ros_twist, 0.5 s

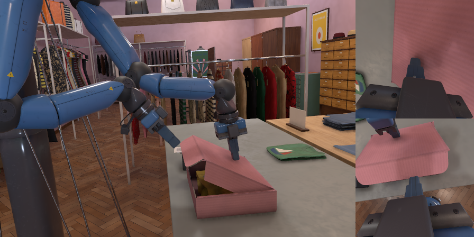R 362 -86 200, 62 -1 -78, -1 -100 0, 0. L 565 -37 122, 14 0 -99, -99 1 -14, 0. Base. Camera 326 -892 430, 6 98 -19, 99 -8 -7

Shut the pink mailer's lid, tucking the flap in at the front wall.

right_twist: {linear: {x: 0.014, y: 0.021, z: -0.010}, angular: {x: 0.00, y: 0.01, z: 0.00}}
right_gripper: {position: 0.000}
left_twist: {linear: {x: -0.002, y: 0.002, z: -0.005}, angular: {x: -0.01, y: 0.02, z: 0.00}}
left_gripper: {position: 0.000}
cmd_vel: {linear: {x: 0.000, y: 0.000}, angular: {z: 0.000}}
